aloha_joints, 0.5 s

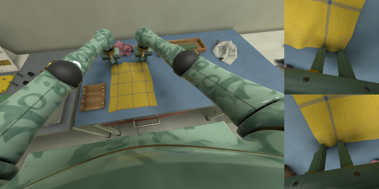R joints 73 -3 -54 28 68 -89 52, 662 -98 875, 21 0 -98, 0 100 0, 25. L joints 75 -3 -57 24 72 -87 49, 664 107 875, 19 0 -98, 1 100 0, 25. Torso joints 349. Base. Camera 125 -10 1366, 47 -7 -88, -15 -99 0
[1.312, -0.056, -0.998, 0.424, 1.256, -1.519, 0.860, 0.23, 1.281, -0.055, -0.949, 0.490, 1.191, -1.548, 0.916, 0.23, 0.349, 0.000, 0.000, 0.000]

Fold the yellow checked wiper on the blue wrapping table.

[1.303, -0.037, -0.998, 0.445, 1.251, -1.524, 0.860, 0.34, 1.268, -0.028, -0.945, 0.528, 1.194, -1.562, 0.921, 0.34, 0.348, 0.000, 0.000, 0.000]
